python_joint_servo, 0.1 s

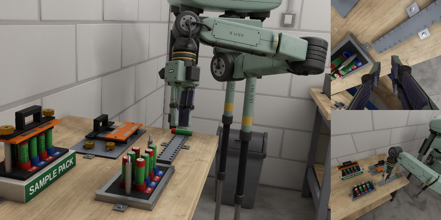R joints -24 102 74 117 90 96 53, 631 -257 907, 30 -6 -95, -51 83 -22, 20. Torso joints 580. Base. Camera 1518 -432 1165, -96 15 -25, 14 99 6
arm.servo_j([-0.427, 1.773, 1.299, 2.050, 1.578, 1.675, 0.927])
arm.gripper.move(0.020)
torso.move(0.580)
base.move(0.000, 0.000, 0.000)

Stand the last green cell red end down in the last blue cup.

arm.servo_j([-0.626, 1.629, 1.195, 2.152, 1.356, 1.614, 0.772])
